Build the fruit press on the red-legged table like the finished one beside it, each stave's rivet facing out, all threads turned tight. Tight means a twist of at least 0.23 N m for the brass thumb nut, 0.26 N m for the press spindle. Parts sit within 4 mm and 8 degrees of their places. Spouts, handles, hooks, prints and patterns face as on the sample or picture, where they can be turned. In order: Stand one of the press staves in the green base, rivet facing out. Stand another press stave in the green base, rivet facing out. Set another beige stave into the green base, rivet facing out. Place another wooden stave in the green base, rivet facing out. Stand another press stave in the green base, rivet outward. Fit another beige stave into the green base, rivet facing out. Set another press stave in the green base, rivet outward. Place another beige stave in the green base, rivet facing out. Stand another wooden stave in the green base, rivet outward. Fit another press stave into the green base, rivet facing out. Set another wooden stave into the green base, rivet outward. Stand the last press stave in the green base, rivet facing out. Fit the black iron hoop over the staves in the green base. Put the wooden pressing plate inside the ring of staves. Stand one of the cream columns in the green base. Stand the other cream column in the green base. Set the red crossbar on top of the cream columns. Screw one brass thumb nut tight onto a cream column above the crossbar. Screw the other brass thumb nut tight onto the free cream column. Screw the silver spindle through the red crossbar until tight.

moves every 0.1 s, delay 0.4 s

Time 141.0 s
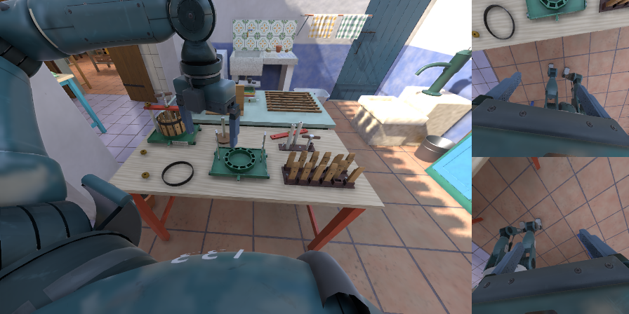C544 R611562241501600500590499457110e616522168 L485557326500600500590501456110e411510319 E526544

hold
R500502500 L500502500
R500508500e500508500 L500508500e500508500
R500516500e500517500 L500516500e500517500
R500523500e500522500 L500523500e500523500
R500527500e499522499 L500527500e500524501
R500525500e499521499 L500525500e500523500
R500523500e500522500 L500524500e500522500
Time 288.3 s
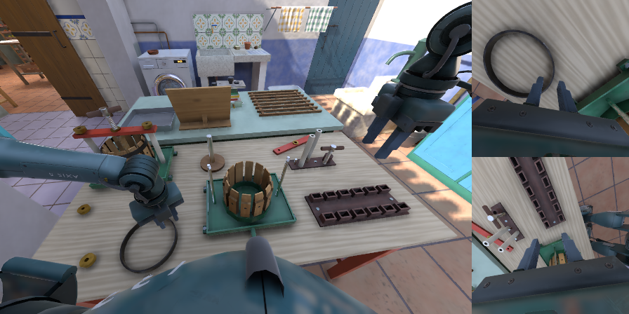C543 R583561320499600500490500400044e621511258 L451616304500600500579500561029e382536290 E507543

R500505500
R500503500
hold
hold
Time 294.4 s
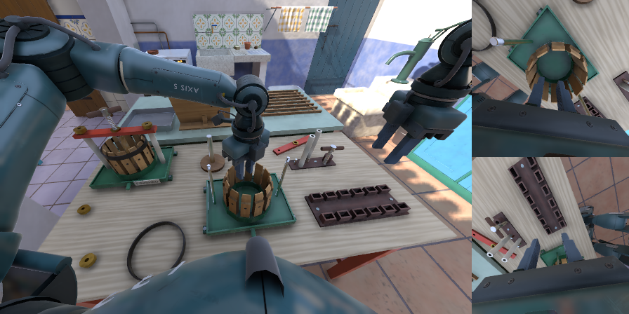C543 R588564319500600500487500401044e624514255 L504584321500600500575499566028e433515315 E507543

L447506483500495500500e448507472
L448508486499495501500e450512470
L454515489499496501500e458516471
L462523491500496501500
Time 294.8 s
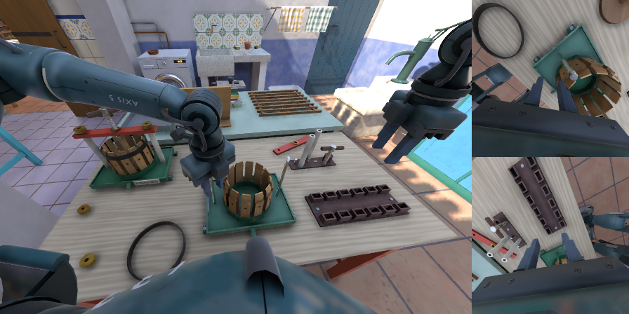C543 R588564319500600500487500401044e624514255 L484586310500600500570499571028e413514308 E507543

L473531493500496501500
L482536495500497500500
L490539497500497500500
L496538498
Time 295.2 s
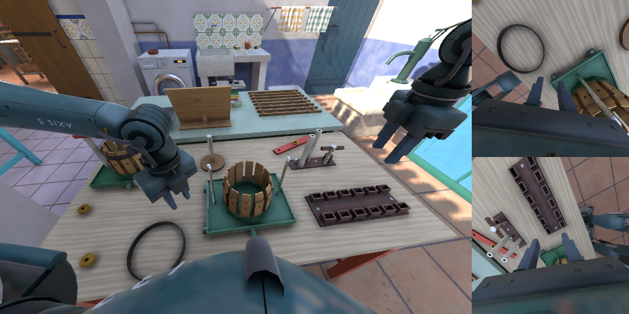C543 R588563319500600500487500401044e624514255 L465590305500600500566500575028e392519296 E507543

L499531500500498501500
L500522500
L500513500
L500507500e498510500
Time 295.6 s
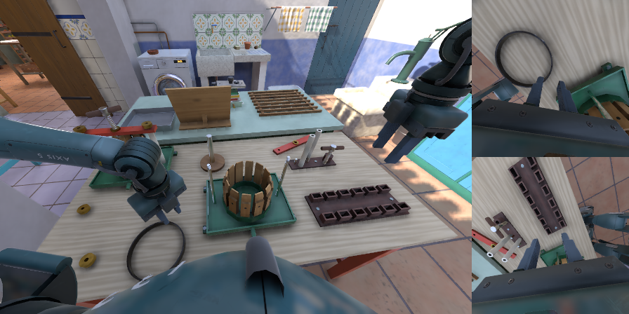C543 R588563319500600500487500401044e624514255 L456607303500600500561500579028e385528292 E507543

L500504500
L500502500
hold
hold
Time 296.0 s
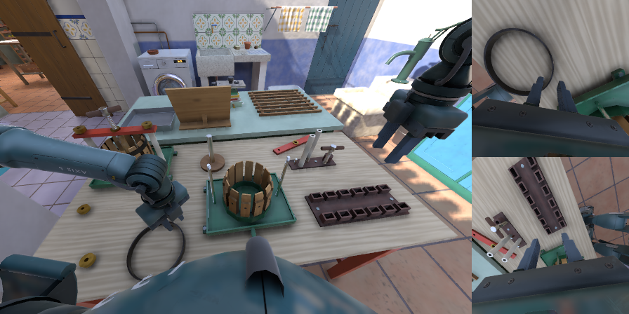C543 R588563319500600500487500401044e624514255 L456615303500600500561500580028e387532295 E507543

L500500500
hold
L500502500
L499508501
L499516503
L499520503
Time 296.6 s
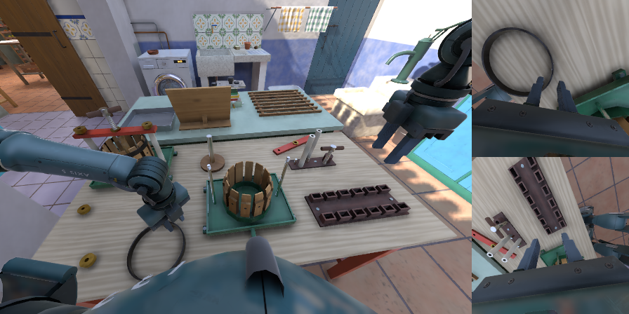C543 R588564319500600500487500401044e624514255 L456616303500600500561500580028e387535295 E507543

L500520501
L500515500
L500508500
hold
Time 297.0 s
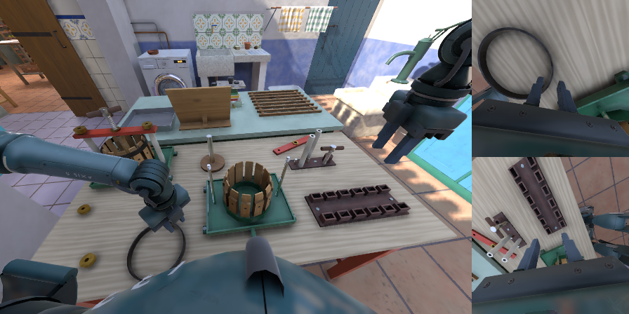C543 R588564319500600500487500401044e624514255 L456620303500600500561500580028e387537295 E507543

hold
L500500500500500500472
hold
hold
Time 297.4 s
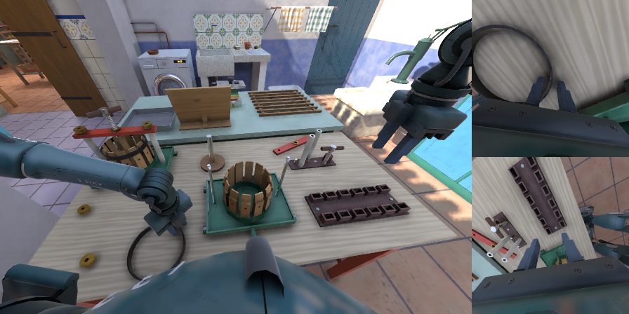C543 R588564319500600500487500401044e624514255 L456626304500600500560500580028e388540297 E507543

hold
hold
hold
L500498500
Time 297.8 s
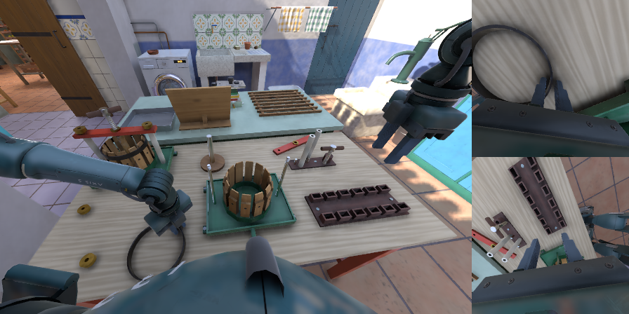C543 R588564319500600500487500401044e624514255 L456626304500600500560500580013e388540297 E507543

L500487500
L500473501
R500500500 L501459500e494479492
L503451500e495475492
L510451499e503476499
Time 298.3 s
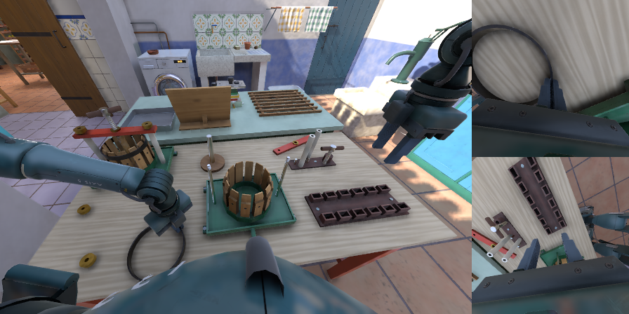C543 R588564319500600500487500401044e624514255 L456626304500600500560500580003e388540297 E507543

L518456497e511478507
L530464496e524477519
L540471494e536478527
L548479493e547481532
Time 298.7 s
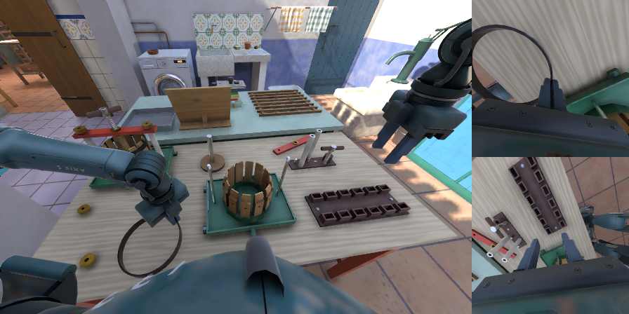C543 R588564319500600500487500401044e624514255 L456613304500600500560500580003e386532293 E507543

L552485492e553484531
L554489493500500499500e556485526
L553489496e555487520
L550488505e550490514
